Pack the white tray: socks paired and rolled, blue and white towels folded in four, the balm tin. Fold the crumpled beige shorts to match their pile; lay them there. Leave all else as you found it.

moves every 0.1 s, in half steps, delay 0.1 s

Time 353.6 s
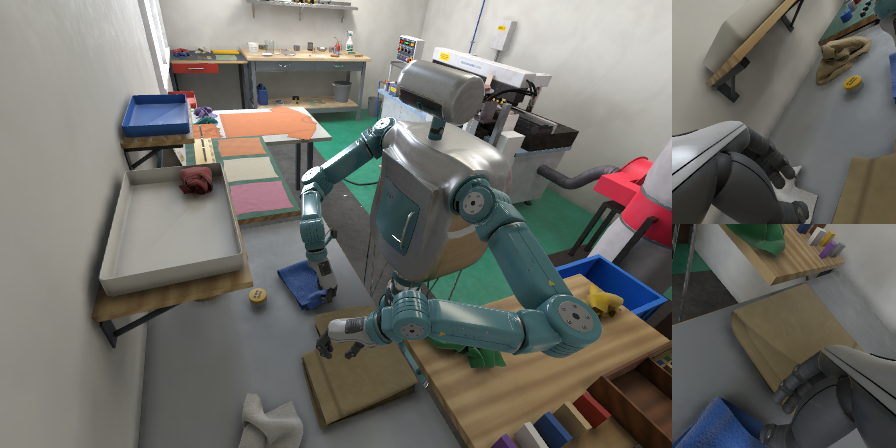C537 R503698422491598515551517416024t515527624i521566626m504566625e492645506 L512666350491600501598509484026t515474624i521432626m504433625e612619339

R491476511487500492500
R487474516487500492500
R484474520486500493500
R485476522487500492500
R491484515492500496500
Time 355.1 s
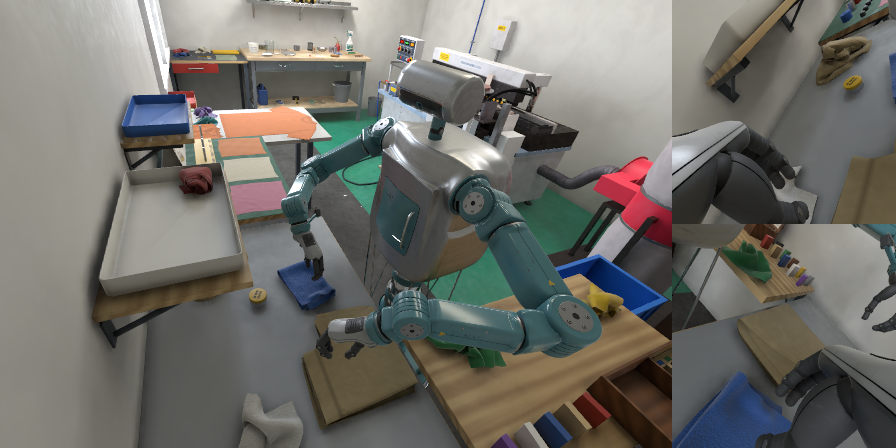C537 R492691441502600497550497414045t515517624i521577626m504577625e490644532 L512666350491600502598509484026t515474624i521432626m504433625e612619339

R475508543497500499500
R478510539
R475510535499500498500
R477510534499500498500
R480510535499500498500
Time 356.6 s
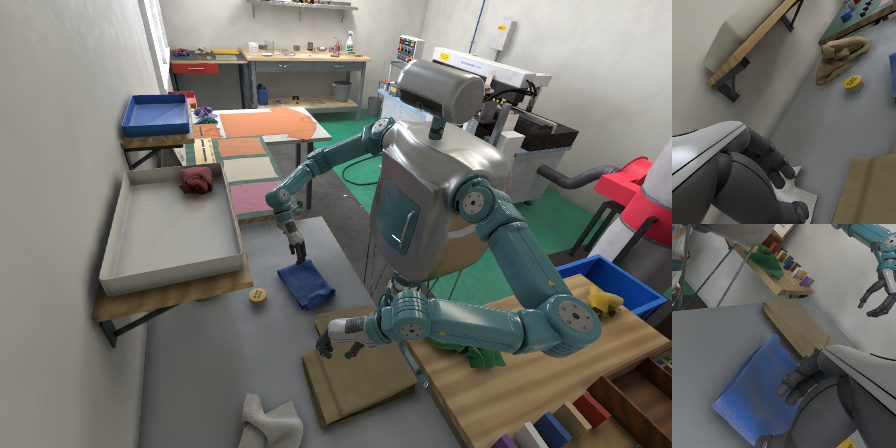C537 R478699463504600492551491415046t515517624i521577626m504577625e494644547 L512666350491600501598509484026t515474624i521432626m504433625e612619339

R497512495499502498500
R494524492
R494528492497502499500
R494526492497502499500
R496522493496502498500
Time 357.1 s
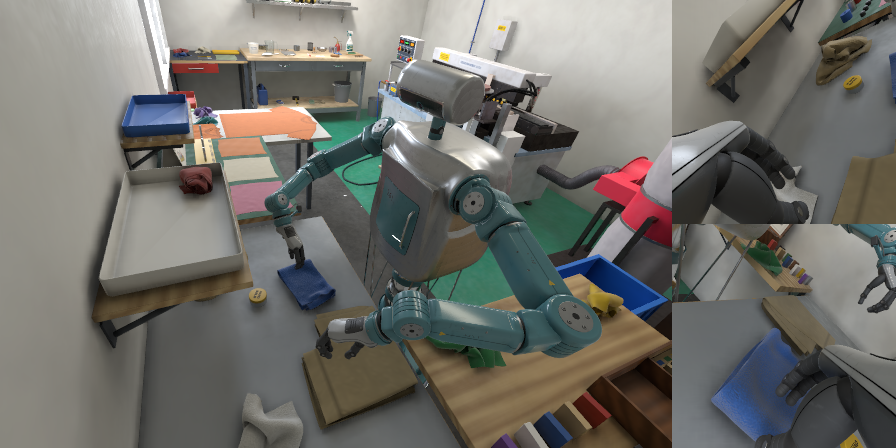C537 R476704461505599491550489414046t515517624i521577626m504577625e495646544 L512666350491600501598509484026t515474624i521432626m504433625e612619339

R498520494
R501518497497500499500
R499518498
R499516498
R502514499
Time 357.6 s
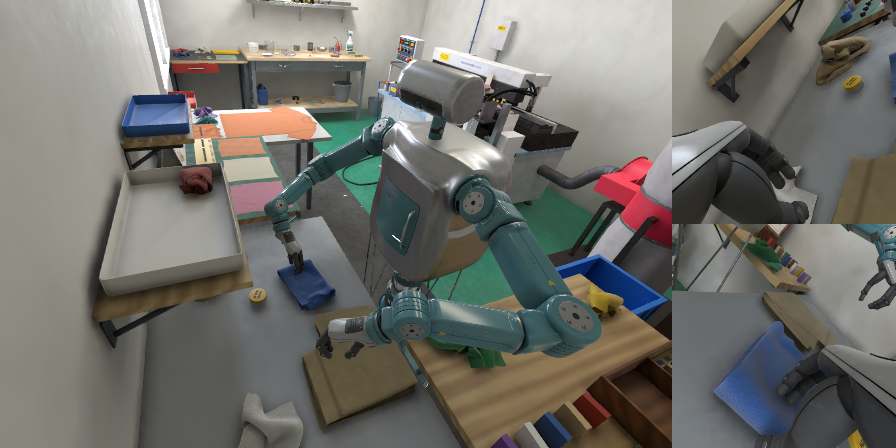C537 R476709460506599489549487414046t515517624i521577626m504577625e496649542 L512666350491600501598509484026t515474624i521432626m504433625e612619339

R502514499
R502512499
R502512499
R502512499
hold
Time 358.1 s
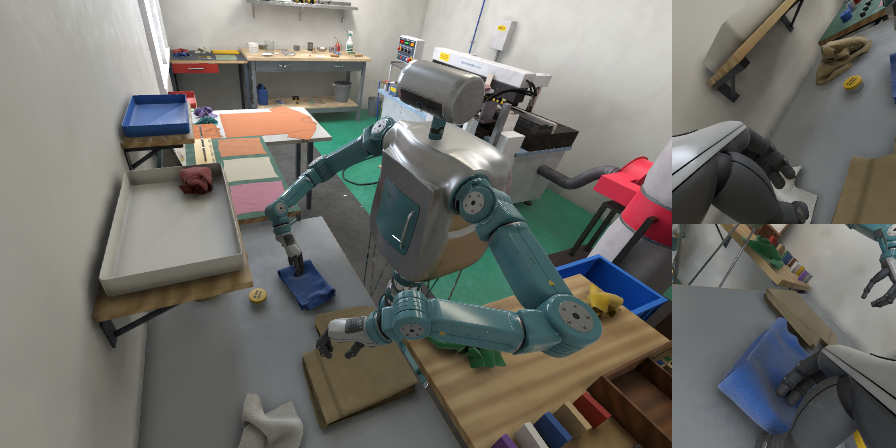C537 R476711460506599488549487414045t515517624i521576625m504577625e496650542 L512666350491600501598509484026t515474624i521432626m504433625e612619339

Ri500502500
hold
Rm501502501
Rt500503500i500498500m500499501
R502506499504500502500t500505500i500496500m500496501
R503506498t500505500i500496500
R502506496t500504500i500496500m500496500
R502508496502500499500t500504500i500496500m500495500
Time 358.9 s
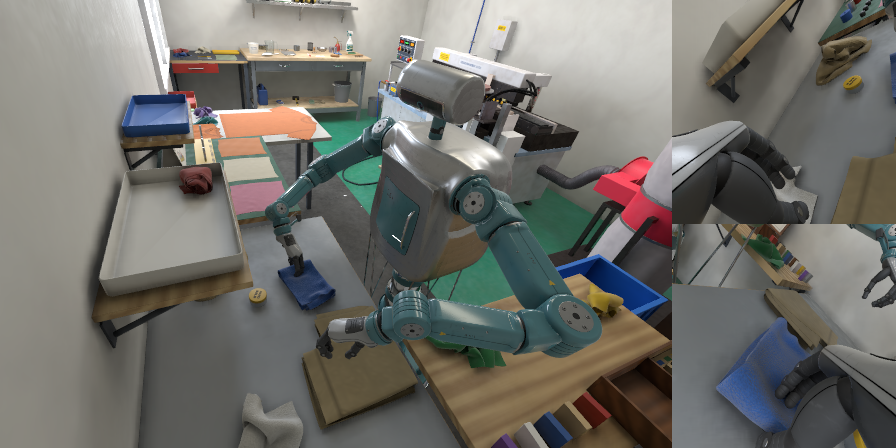C537 R477711459505599489549487414037t515521624i521573625m504572625e496650541 L513666350491600501598509484026t515474624i521432626m504433625e612619339

R503508498499500498500t500504500i500496500
R503508498499500498500t500504500m500496500
R503508498498500497500t500504500i500497501m500496501
R503508498498500497500t500505500i500497501m500496501
R502508496496500498500t500505500i500497501m500496501
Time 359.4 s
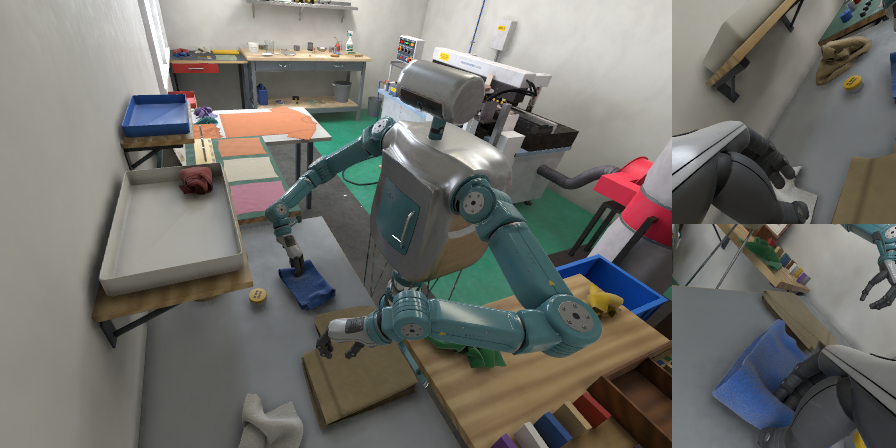C537 R478711458507599486549485414028t515525625i521567625m504567625e497651541 L512666350491600501598509484026t515474624i521432626m504433625e612619339

R504508495495500496500t500506500i500495500m500495500
R505508497495500496500t500507500i500494500m500495500
R503508498495500496500t500507499i500495500m500495500
R503508498496500498500t500508499i500494500m500495500
R503508498t500508499i500494500m500495500
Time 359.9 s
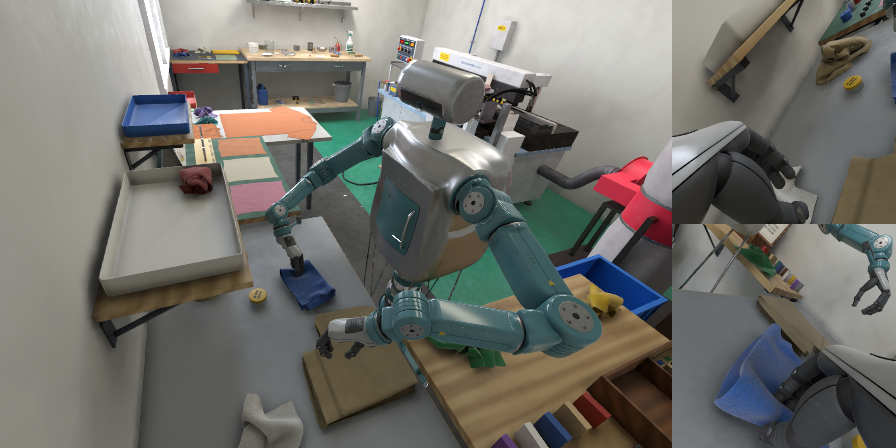C537 R478711456511597480548477416015t516529625i521560626m504560625e498652540 L512666350491600501598509484026t515474624i521432626m504433625e612619339

Rt499503499i500494500m500495500
Rm500494500
Rt500512497i500493498m500497499
Rt502525492i499487494m500494496
Rt503536486i498480490m501491494
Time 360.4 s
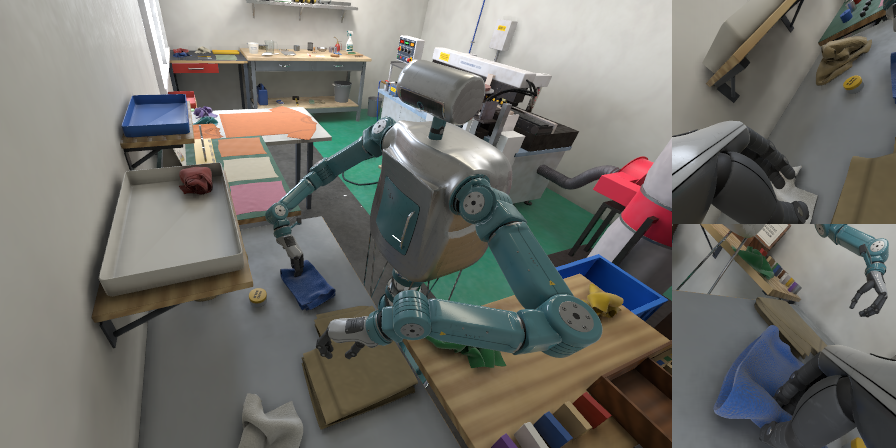C537 R479711456511597480548477416011t515530625i521555626m504557626e498652540 L513666350491600501598509484026t515474624i521432626m504433625e612619339

Rt504536484i498478489m501490495
hold
R502510503
hold
Rm500490495
R501506502503500501500e495496503
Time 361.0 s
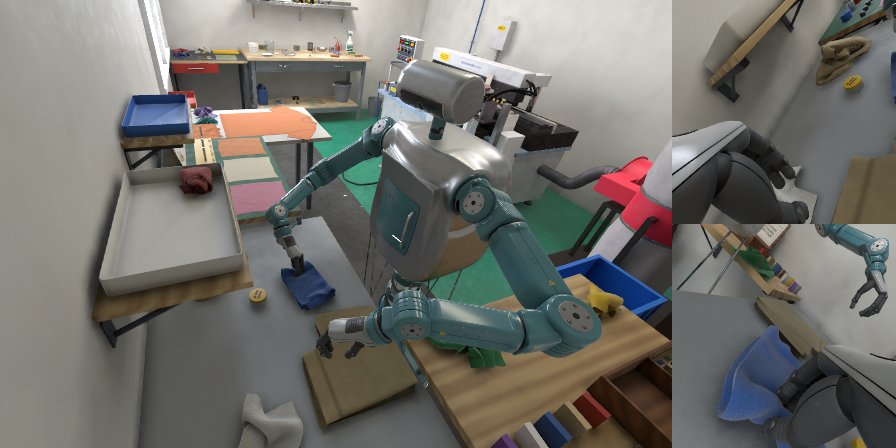C537 R479711456511597480548477416007t515534624i521555626m504556625e498652540 L512666350491600501598509484026t515474624i521432626m504433625e612619339

R501504502e495494503
R503498501503500501500
R502490499503500501500
R503486498t504533485
R504480495503500501500
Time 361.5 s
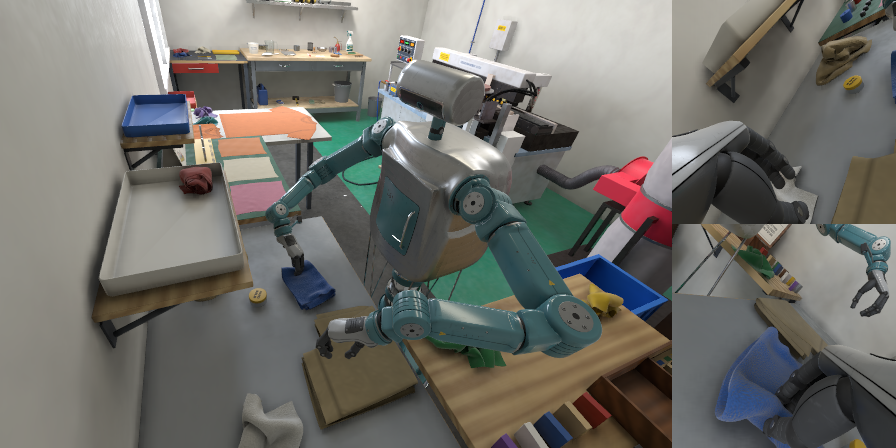C537 R479708456510598481549479415006t515534624i521555626m504556625e497651541 L512666350491600501598509484026t515474624i521432626m504433625e612619339

R504476495501502502500i498478489
R504470492500506500500
R507464488500506500500
R507458486500506500500
R509452485500506500500
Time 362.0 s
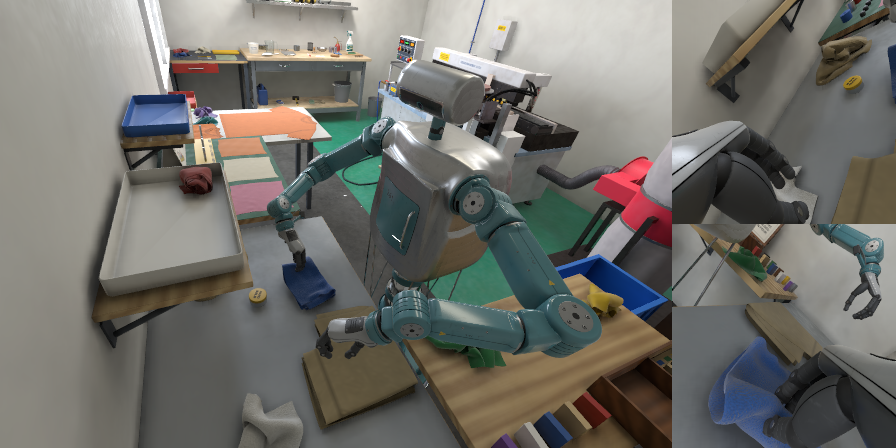C537 R481700453509598482545480413006t515534624i522555626m504556625e495648543 L512666350491600501598509484026t515474624i521432626m504433625e612619339

R511452483499506498500
R508468490
hold
R500500500500500500500
hold
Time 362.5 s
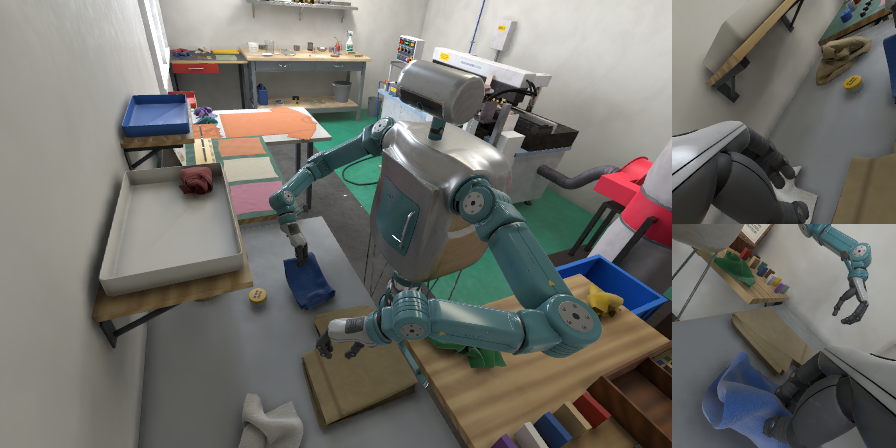C537 R482693451509598481542479412006t515534624i522555626m504556625e494646544 L512666350491600501598509484026t515474624i521432626m504433625e612619339

hold
hold
R508476487498504501500
R517452475497508499500
R519442471497510499500
R517446475496510498500e487482499
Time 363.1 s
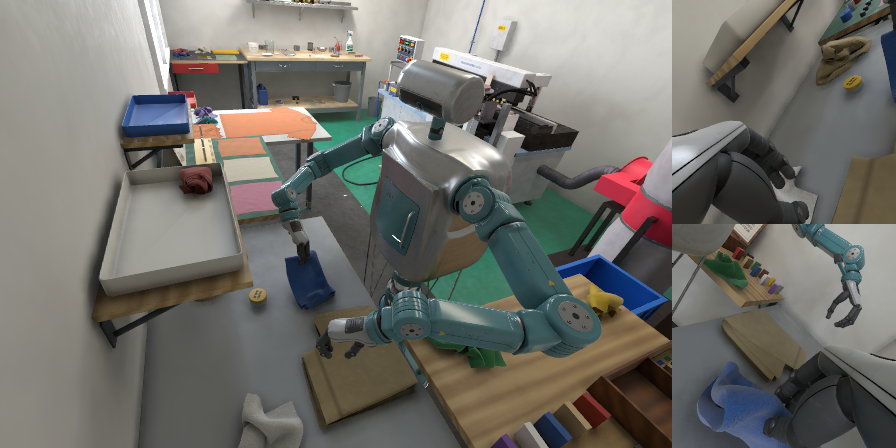C537 R485685447508598480538478410006t515534624i522555626m504556625e493645544 L512666350491600501598509484026t515474624i521432626m504433625e612619339

R511446481496508498500e488482501
R507448486496510498500t504533485e489484502
R503448491496516498500e494486509
R501452494497520499500
R497452495496522501500m501489495
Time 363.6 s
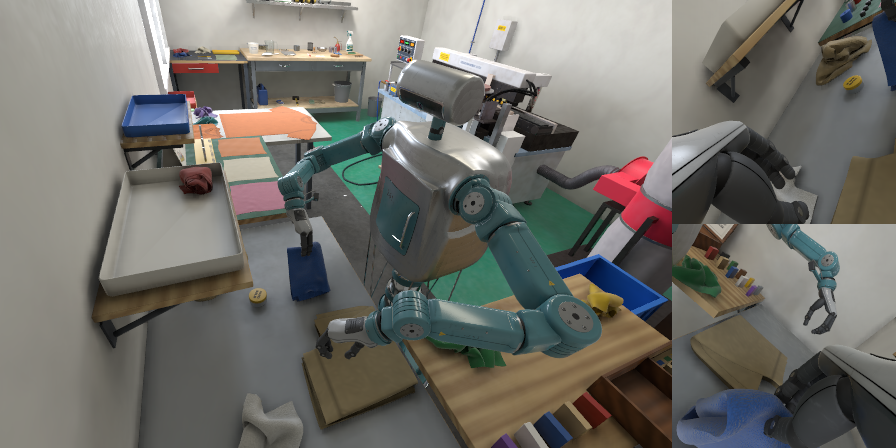C537 R487672443507597476526475407006t514534624i522555626m504556625e491640545 L512666350491600501598509484026t515474624i521432626m504433625e612619339

R494454494494524499500
R489454495494524499500
R489456495497524499500
R488454493497524499500
R487454494496524501500
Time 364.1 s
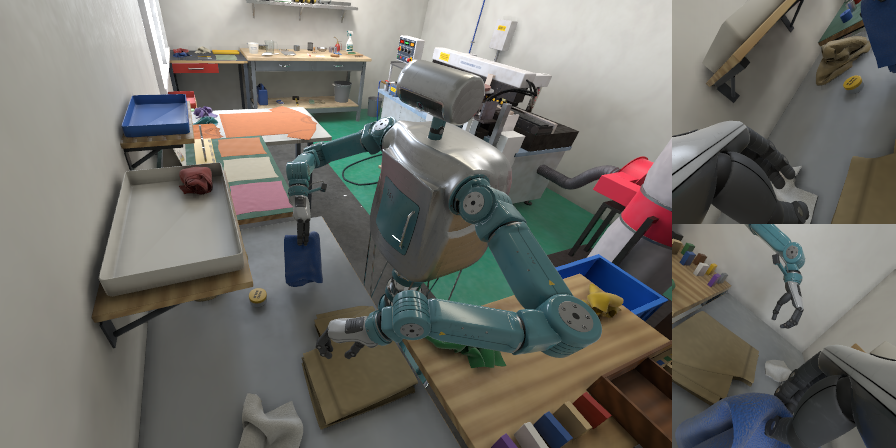C537 R484659441501596472505472404006t513535624i522555626m505556625e489637547 L512666350491600501598509484026t515474624i521432626m504433625e612619339

R488454496496524501500
R489454498496524501500
R490452499496524501500
R490452499494524502500
R489450502494522502500
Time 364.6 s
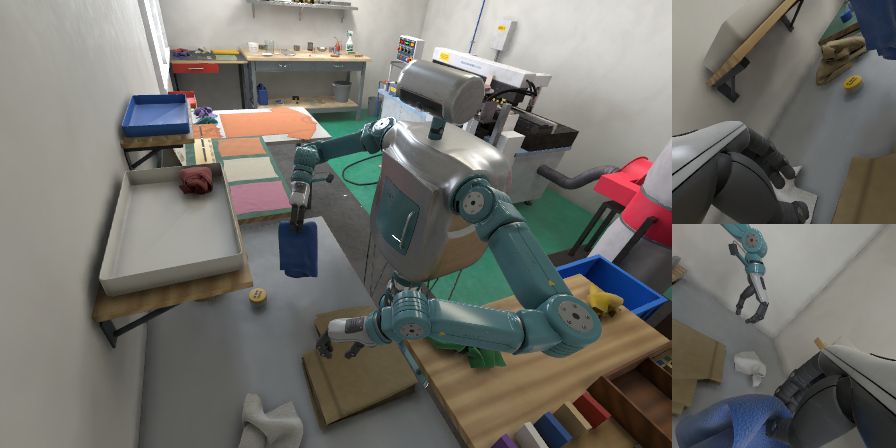C537 R481647441494594468484467407006t512535624i522554625m505557625e488635546 L512666350491600501598509484026t515474624i521432626m504433625e612619339

R489450505494522502500
R488448508494522502500
R489450509496522501500
R489448512496522501500
R487448513495522503500
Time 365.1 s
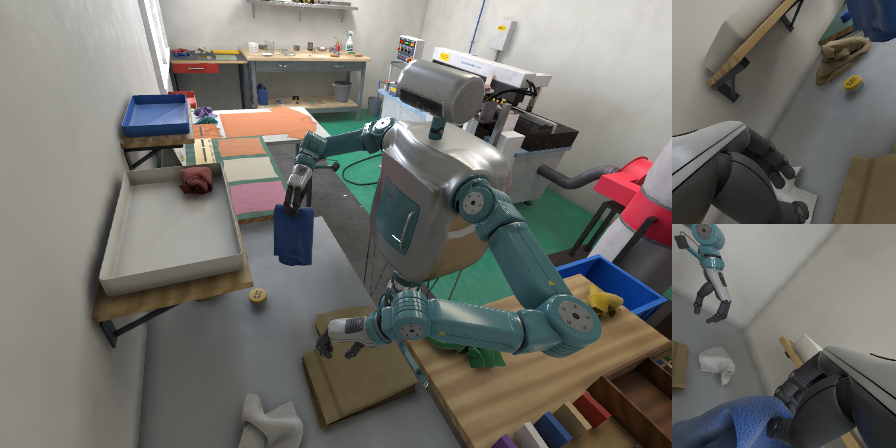C537 R477633443486593465466463414006t511535624i522554625m505557626e486631545 L512666350491600501598509484026t515474624i521432626m504433625e612619339

R487448516495522503500
R487452516494522502500
R492468510
R497490502500504500500
hold
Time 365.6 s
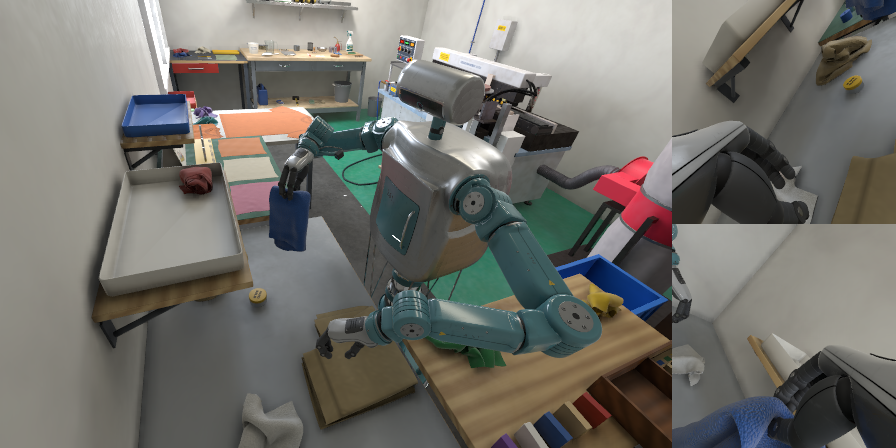C537 R474623446480591464455459421006t510535624i522554625m505557626e484627544 L512666350491600501598509484026t515474624i521432626m504433625e612619339

R500500500i497479490
hold
hold
Ri497479490
Rt508533485
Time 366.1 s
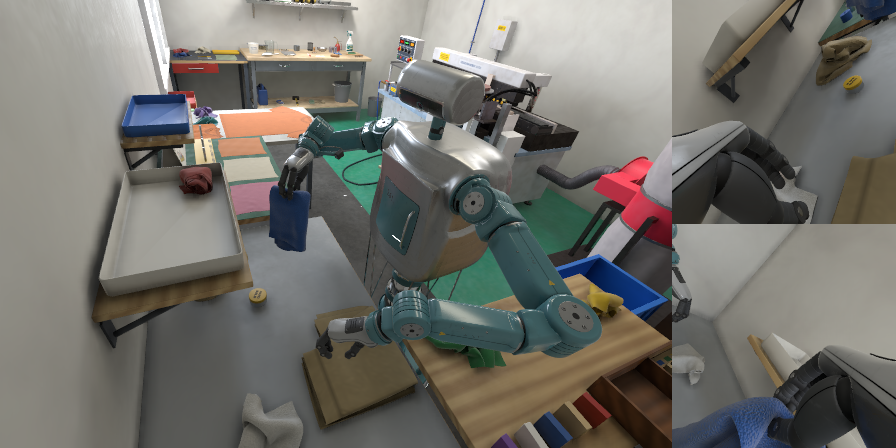C537 R474623446480591465455459421006t510535624i522554625m505557626e484627544 L512666350491600501598509484026t515474624i521432626m504433625e612619339

hold
hold
hold
hold
hold
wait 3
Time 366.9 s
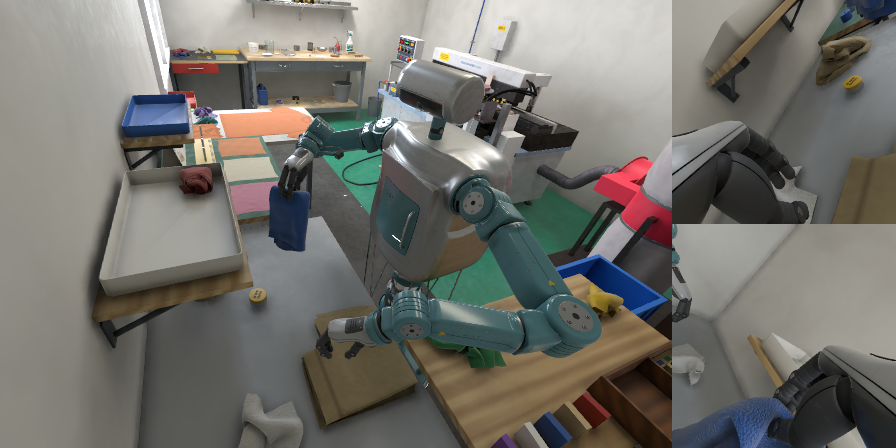C537 R474623446480591465455459421006t510535624i522553625m505557626e484627544 L512666350491600501598509484026t515474624i521432626m504433625e612619339

hold
R500496500500502500500
R498472501497506502500
R497446502495510503500
R495434503494512506500
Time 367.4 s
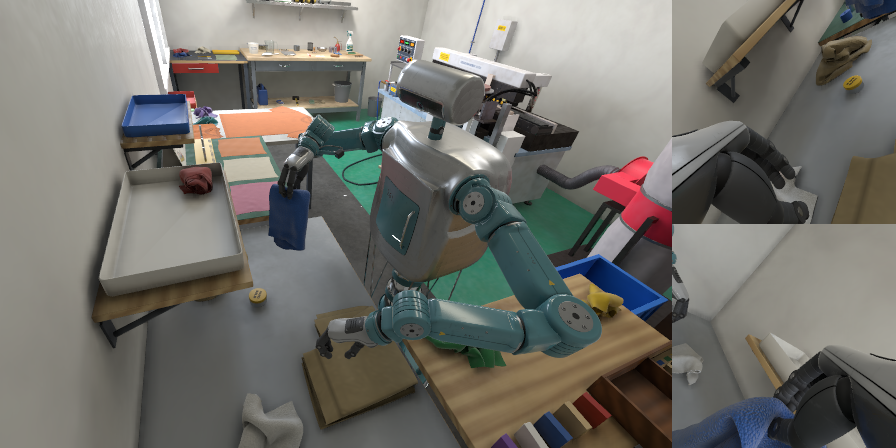C537 R474621446478591464453458422005t510535624i522553625m505557626e483626543 L512666350491600501598509484026t515474624i521432626m504433625e612619339

R494434502494512506500
R491436501493512504500
R488436501493512504500
R487438499494514506500e487456480
R486438497494514506500
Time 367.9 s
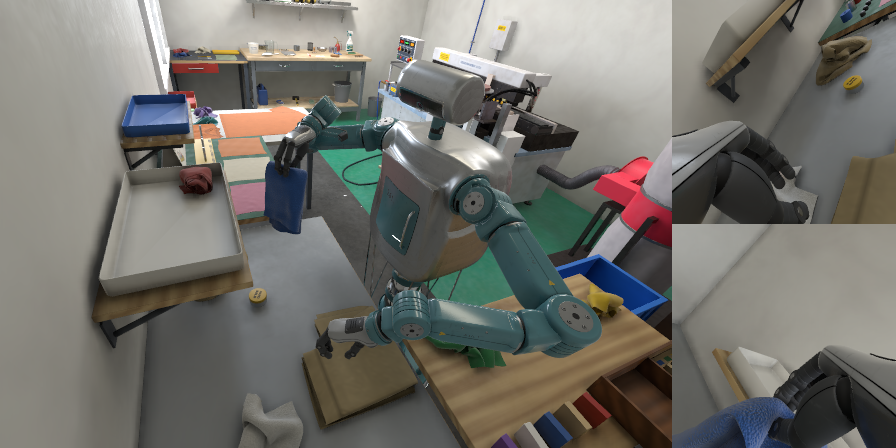C537 R471602446470587462447451431005t509535624i522553625m505557626e479614536 L512666350491600501598509484026t515474624i521432626m504433625e612619339

R483440497493512504500
R482442495493512504500
R482444495493512504500
R479444494494512506500
R477442494493512507500
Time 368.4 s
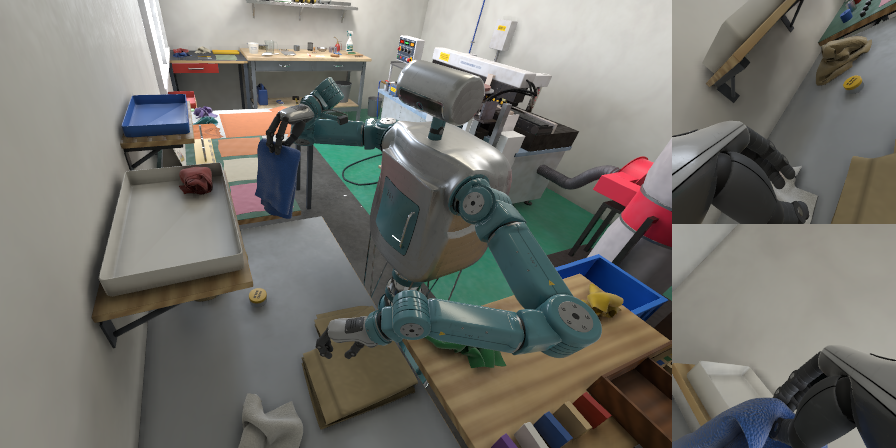C537 R467586445462584461441445440005t509535624i522553625m505558626e477605530 L512666350491600501598509484026t515474624i521432626m504433625e612619339

R472440490493512507500
R463438488494512509500
R457438485494512509500
R453442483494512509500i497479490
R449448481494512509500
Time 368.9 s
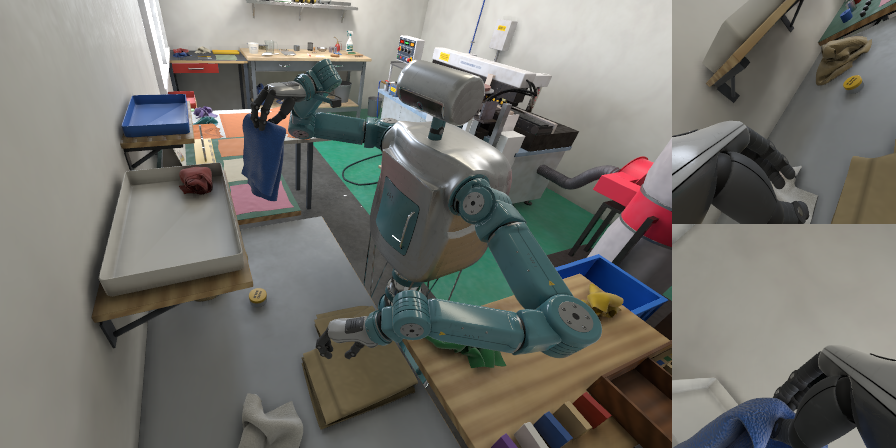C537 R457570442452579462439438450005t508535623i522553625m505558626e477595523 L512666350491600501598509484026t515474624i521432626m504433625e612619339

R447462482494512509500
R447476482494510509500i497479489m500486493
R447488482494510509500
R448498479494508509500
R446504480492506510500e499508496
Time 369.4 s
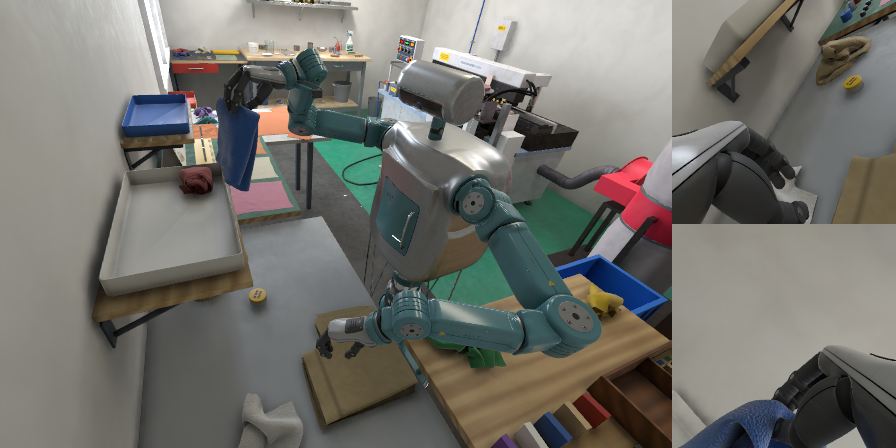C537 R442562437443573463439432460005t508535623i522552625m506558626e477593517 L512666350491600501598509484026t515474624i521432626m504433625e612619339

R443504480492504510500t511533486e499510496
R442506478494504509500
R441508476495506511500
R442508478495506511500
R445506479494506509500
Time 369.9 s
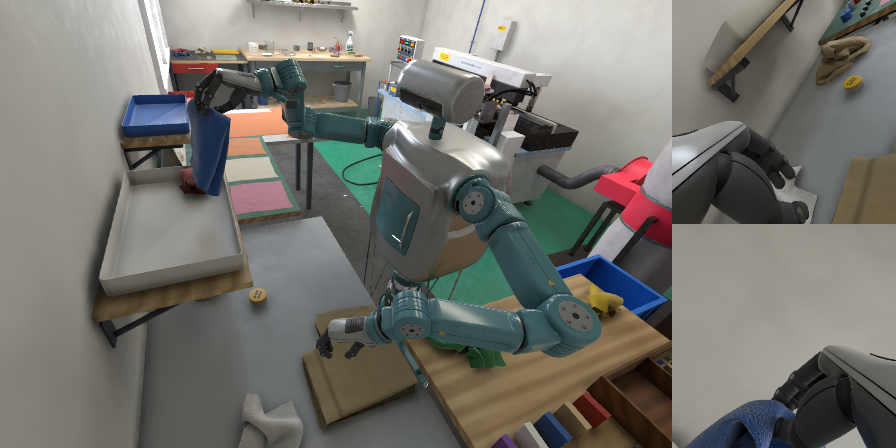C537 R426563431435566463443425466005t508536623i522553626m506559627e477596514 L512666350491600501598509484026t515474624i521432626m504433625e612619339

R448506479492506510500
R448508479495504511500
R451510480496502508500
R452510482496502505500
R453512483498500504500
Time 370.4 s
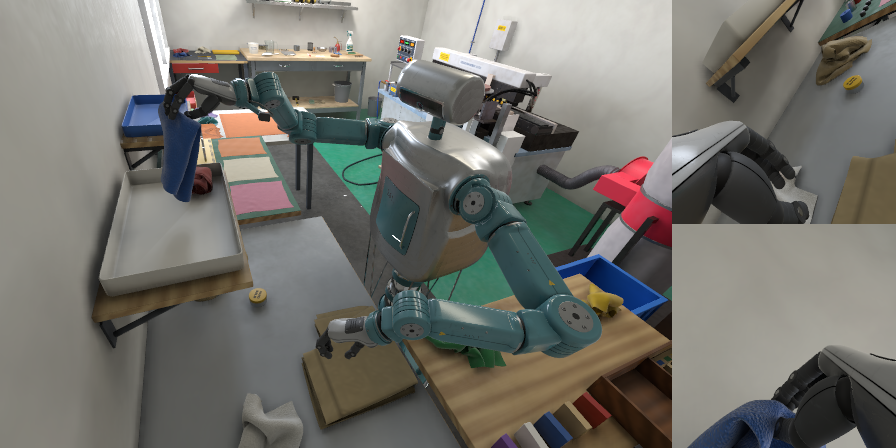C537 R412565425429560462447420472004t507537623i522553626m506559627e478598507 L512666350491600501598509484026t515474624i521432626m504433625e612619339

R455512482499500506500
R456514484
R457516483498500504500
R458518484
R460520483498500504500
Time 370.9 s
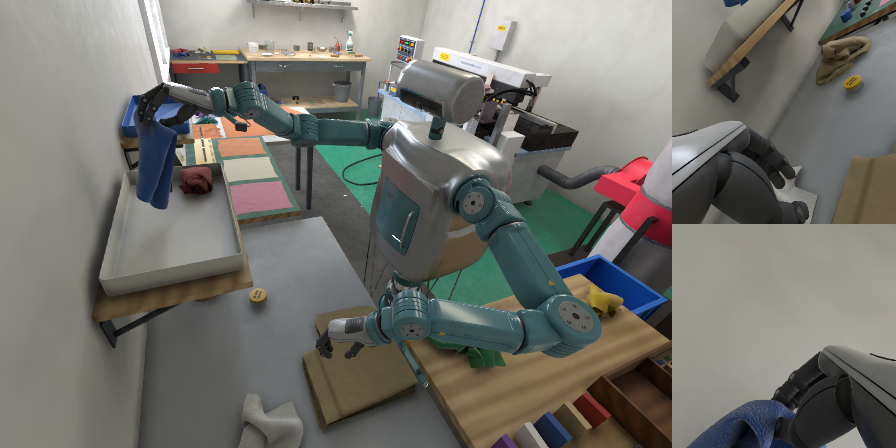C537 R400569420428557462450418473004t507537623i522553626m506559627e480597500 L512666350491600501598509484026t515474624i521432626m504433625e612619339

R460520483498500504500
R460522483498500504500
R461522485498500504500
R467524486498500504500
R480516492
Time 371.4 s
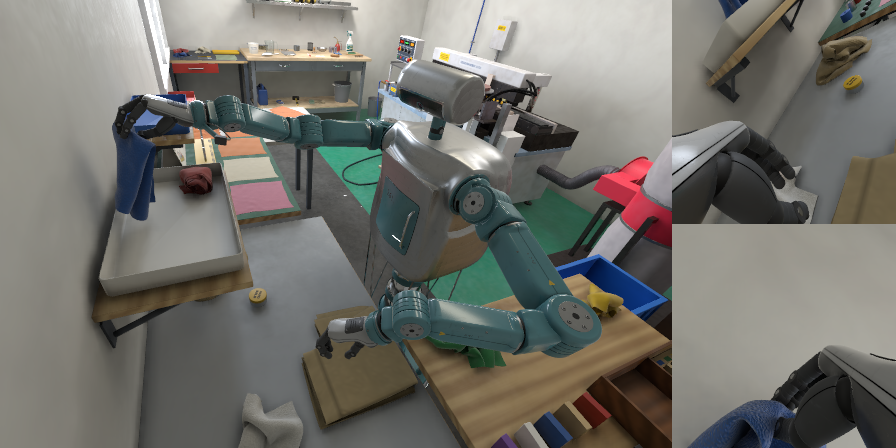C537 R389575416426555461452416474004t507537623i522553626m506559627e485593489 L512666350491600501598509484026t515474624i521432626m504433625e612619339

hold
hold
hold
hold
hold
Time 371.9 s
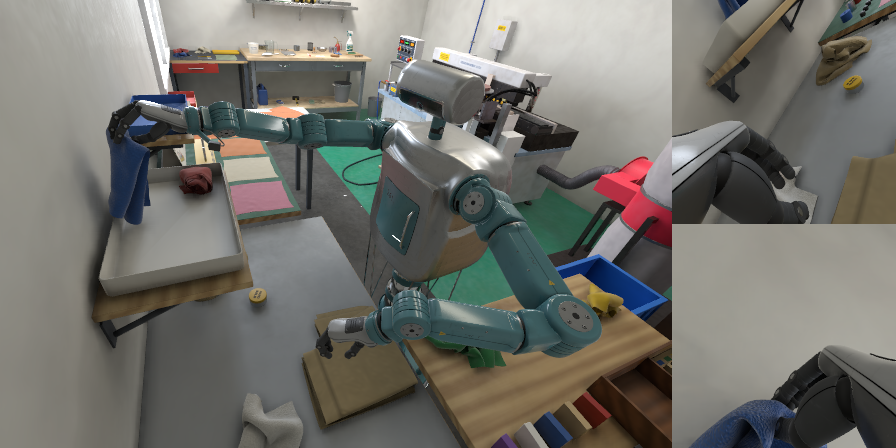C537 R388576415426554461452416474004t507537623i522553626m506559627e486592488 L512666350491600501598509484026t515474624i521432626m504433625e612619339

hold
hold
hold
hold
hold
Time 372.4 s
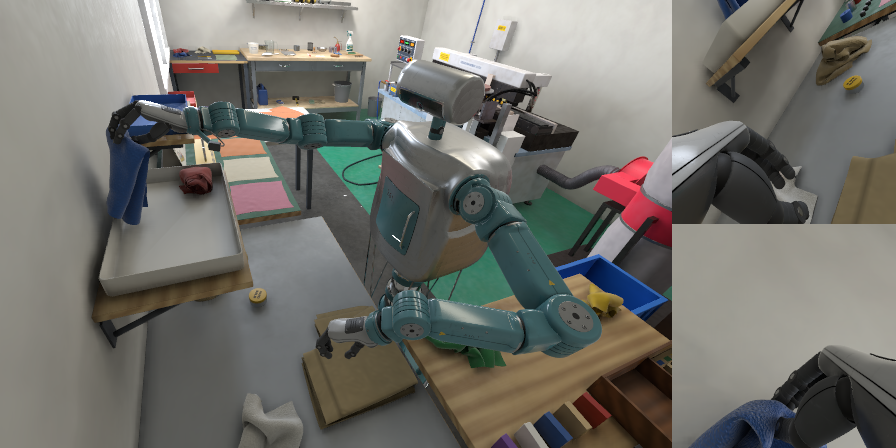C537 R388576415426554461452416474004t507537623i522553626m506559627e486592488 L512666350491600501598509484026t515474624i521432626m504433625e612619339

hold
hold
hold
hold
hold
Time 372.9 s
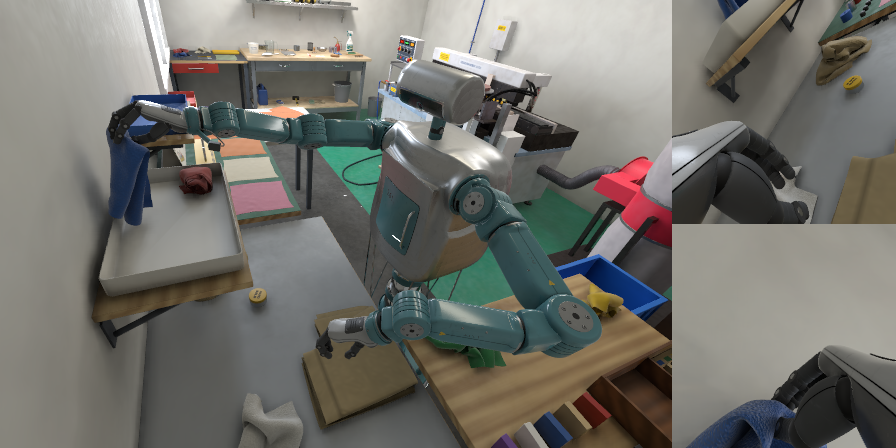C537 R388576415426554461452416474004t507537623i522553626m506559627e486592488 L512666350491600501598509484026t515474624i521432626m504433625e612619339

hold
hold
hold
hold
hold
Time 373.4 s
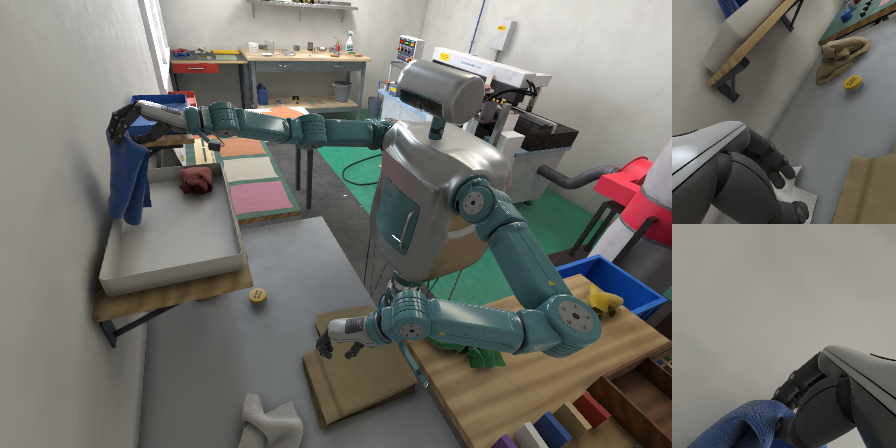C537 R388576415426554461452416474004t507537623i522553626m506559627e486592488 L512666350491600501598509484026t515474624i521432626m504433625e612619339

hold
hold
hold
hold
hold
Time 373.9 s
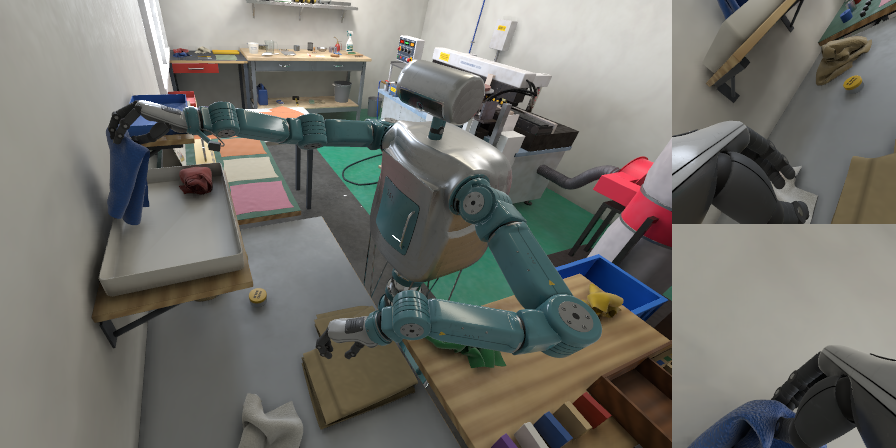C537 R388576415426554461452416474004t507537623i522553626m506559627e486592488 L512666350491600501598509484026t515474624i521432626m504433625e612619339

hold
hold
hold
hold
hold
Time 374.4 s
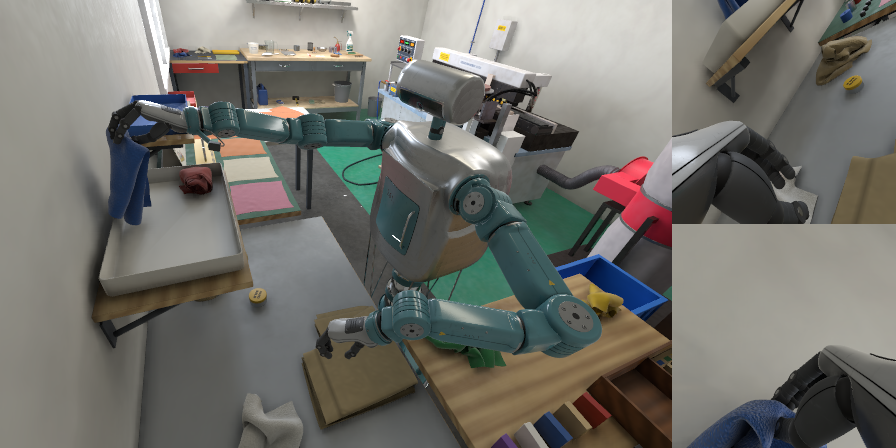C537 R388576415426554461452416474004t507537623i522553626m506559627e486592488 L512666350491600501598509484026t515474624i521432626m504433625e612619339

hold
hold
hold
hold
hold
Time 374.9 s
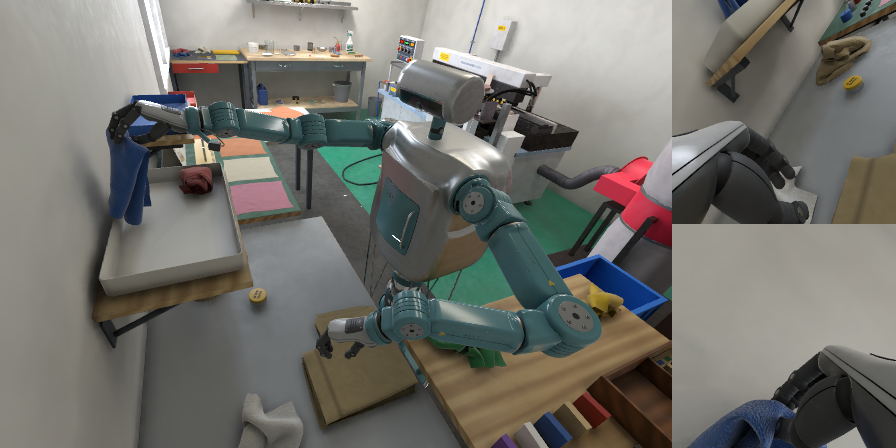C537 R388576415426554461452416474004t507537623i522553626m506559627e486592488 L512666350491600501598509484026t515474624i521432626m504433625e612619339

R499506506502490499500
R498512511501482497500
R498516516501478497500
R502516513502478499500
R506514508502478499500
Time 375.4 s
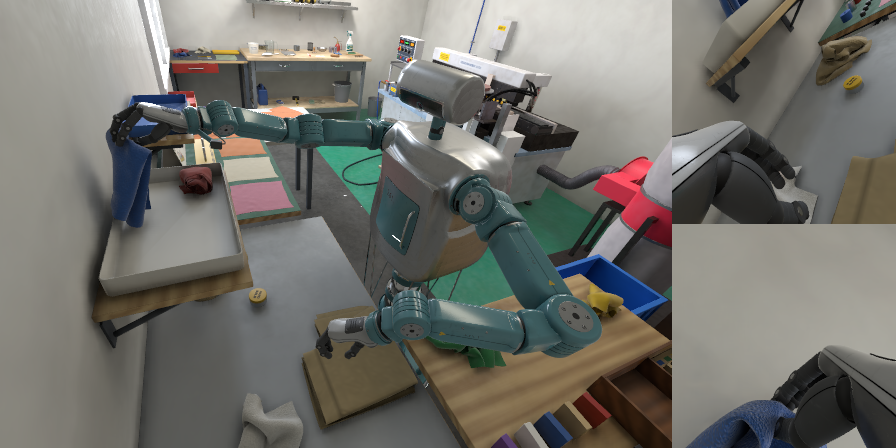C537 R388579417432556452455417468004t508537623i522554626m506559627e482594495 L512666350491600501598509484026t515474624i521432626m504433625e612619339

R506514506502478496500
R511512505504486495500
R515512504504496495500e489504534
R522516500503502493500e487508535
R524514501503504493500e488514529
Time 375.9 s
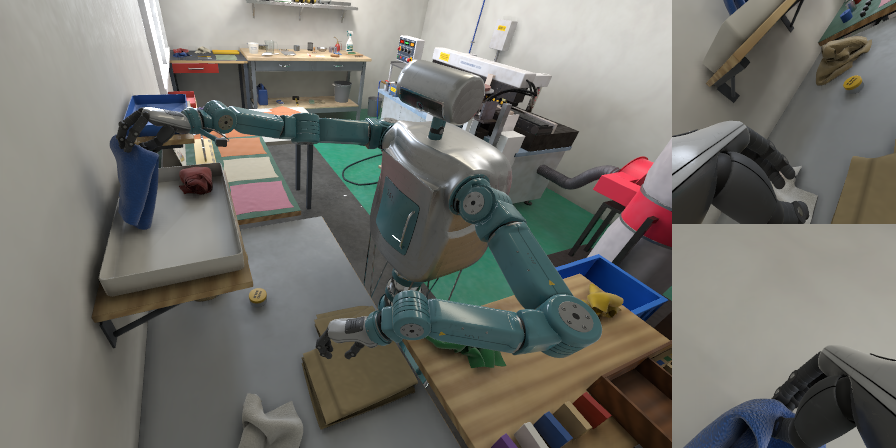C537 R391583418440560447456420460005t508537623i522554626m506559627e480595502 L512666350491600501598509484026t515474624i521432626m504433625e612619339

R527514501506502494500
R526512502506502494500
R524510501506504494500
R523508502506508494500
R522508500504510492500
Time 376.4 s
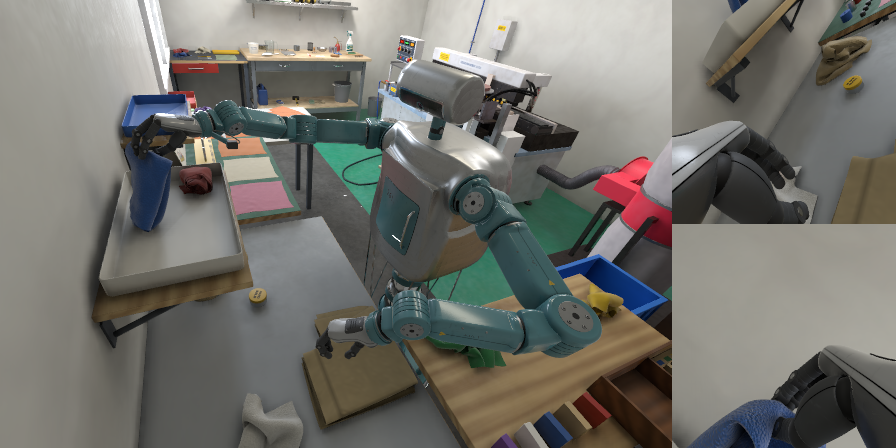C537 R397586419441565452450424459005t508536623i522554626m506559627e478598507 L512666350491600501598509484026t515474624i521432626m504433625e612619339

R520510501504510492500
R521508503506510494500
R521506503504508495500
R513502501502504496500
R503502501502502499500
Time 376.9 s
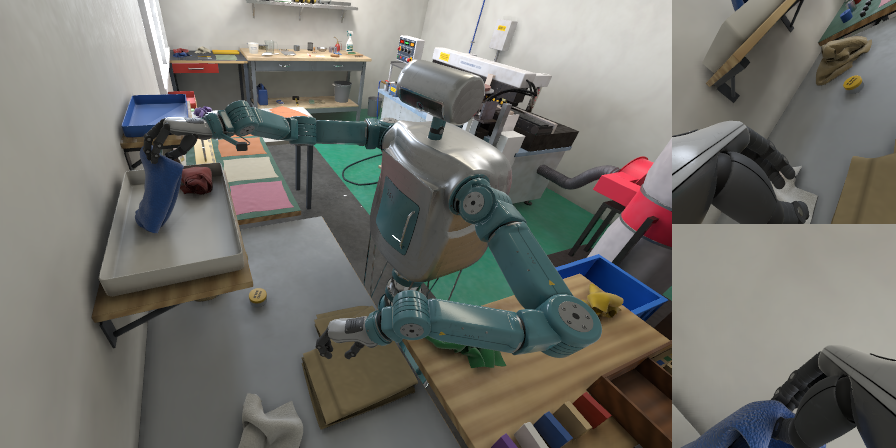C537 R403589420441570460442429460005t508536624i522553626m506559627e478600508 L512666350491600501598509484026t515474624i521432626m504433625e612619339

hold
hold
hold
hold
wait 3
R488500496498502501500
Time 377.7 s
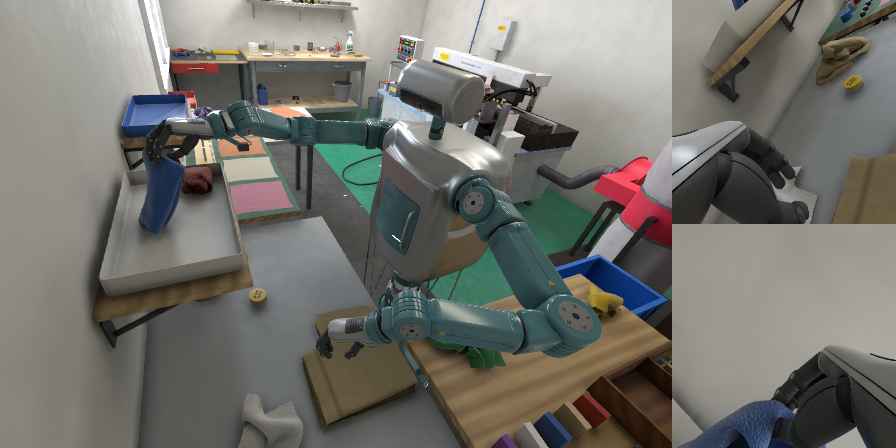C537 R403589420441570460442429460005t508536624i522553626m506559627e478600508 L512666350491600501598509484026t515474624i521432626m504433625e612619339

R475500495498506504500
R473502496498508504500
R481504496498506504500
R486504497498506504500
R492506498498506504500
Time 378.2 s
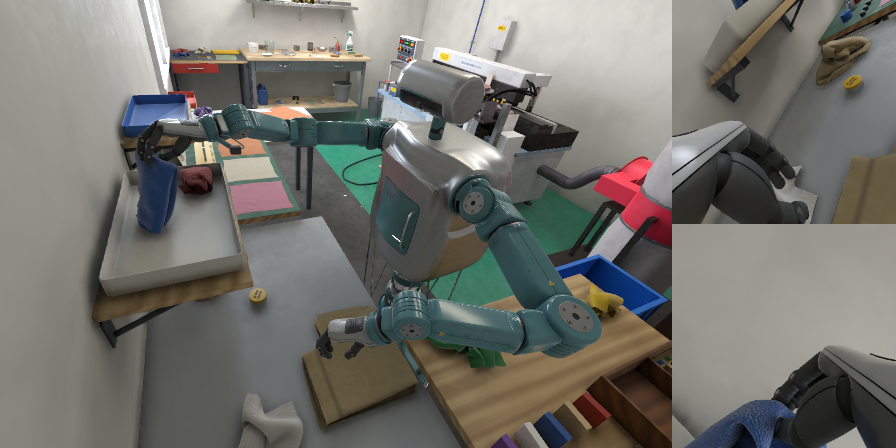C537 R397589419437568462442427464005t508536623i522553626m506559627e479599503 L512666350491600501598509484026t515474624i521432626m504433625e612619339

R501510502500506500500
R508518504503506493500
R511524505505506489500
R513528506507504488500
R516526506507504488500
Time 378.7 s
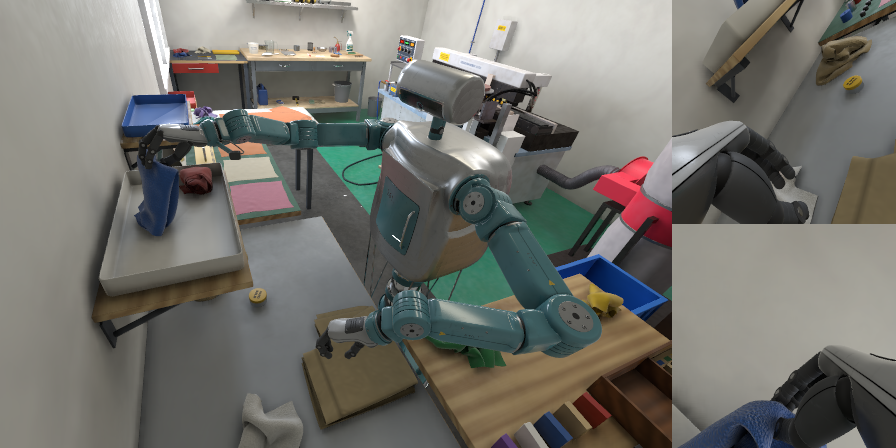C537 R399594419438571467437430466005t507536624i522553625m506559627e479601503 L512666350491600501598509484026t515474624i521432626m504433625e612619339

R516524506507504488500
R518522505506502487500
R518522505507502486500
R516520506508502487500
R518520505507502488500e498494504
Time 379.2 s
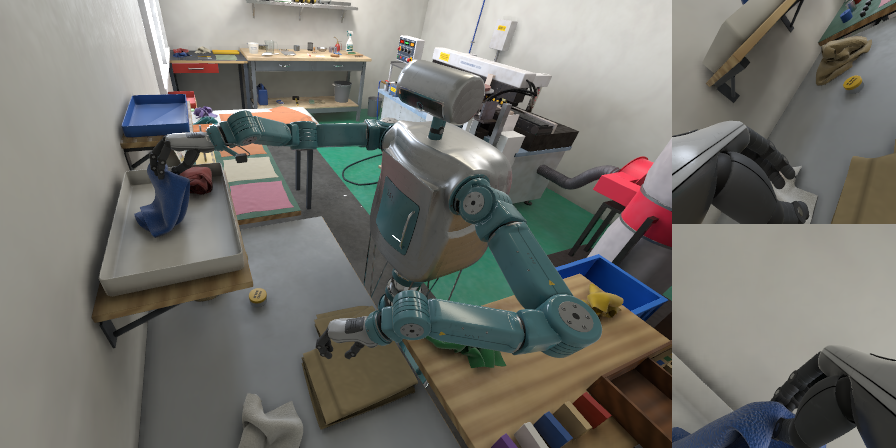C537 R403600421446580473429440464005t507536624i522552625m506559626e479602504 L512666350491600501598509484026t515474624i521432626m504433625e612619339

R518520505506504487500t511533485
R519518507506504487500
R519518507506502487500 L500500500
R519518507507502488500
R512512504504502492500
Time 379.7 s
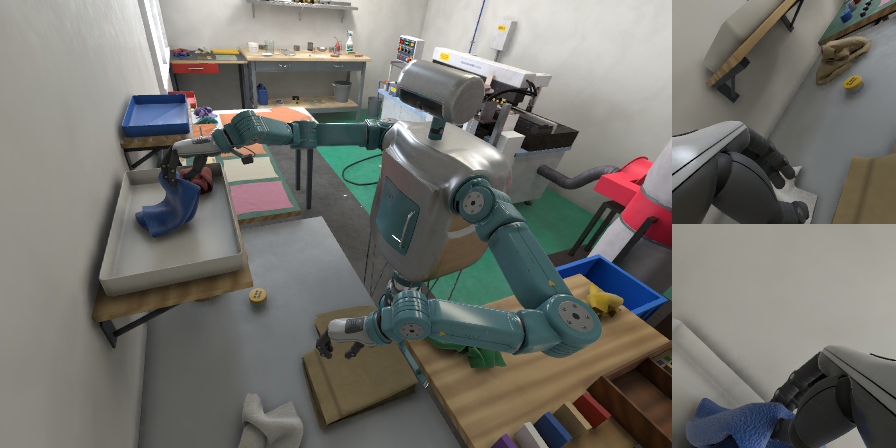C537 R409606423455587478422450463005t507535624i522552625m506558626e479602505 L512666350491600501598509484026t515474624i521432626m504433625e612619339

hold
hold
hold
hold
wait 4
R511512505504500492500
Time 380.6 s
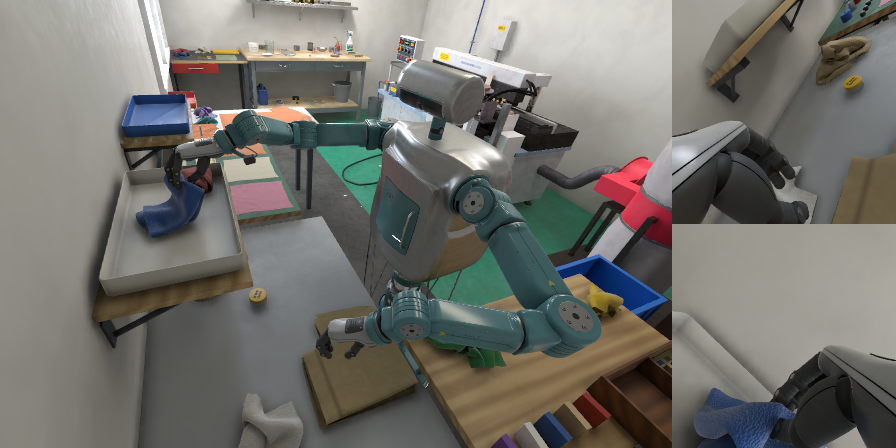C537 R410607423457588480420453463005t507535624i522552625m506558626e479602505 L512666350491600501598509484026t515474624i521432626m504433625e612619339

R523524509507502486500
R525528510508504483500
R523526509507504481500
R519524507507504481500
R516524506508502483500m499486494
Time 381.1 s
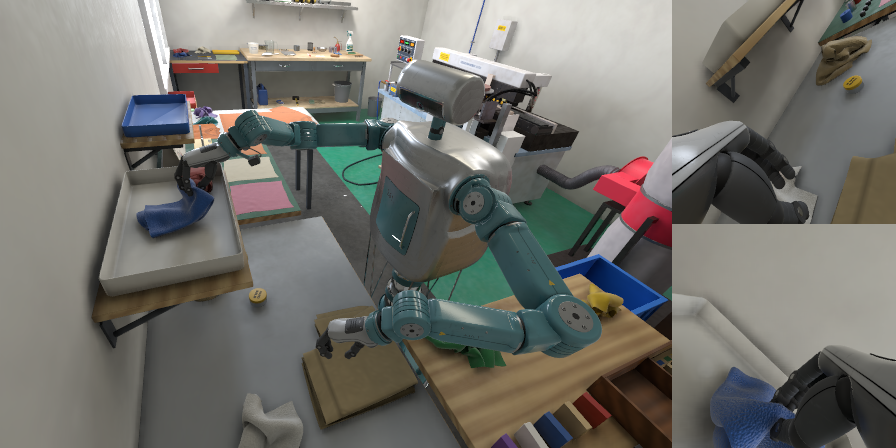C537 R416614426470595487413467463005t507535624i522551625m506558626e479602505 L512666350491600501598509484026t515474624i521432626m504433625e612619339

R513522506507502486500
R513520506505502489500
R512518504503502491500i497480490
R512518504503500491500t512535485
R509518503503500491500
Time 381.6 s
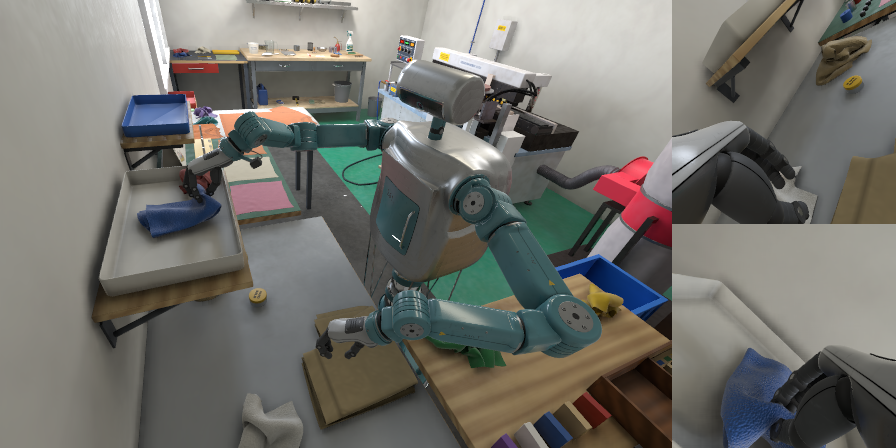C537 R420619428480598491410478463004t507534624i522551625m504557626e479603504 L512666350491600501598509484026t515474624i521432626m504433625e612619339

R507516503503502491500i497480490
R506514501503502491500t512536484
R506510501504500492500m501487494
hold
R501502502
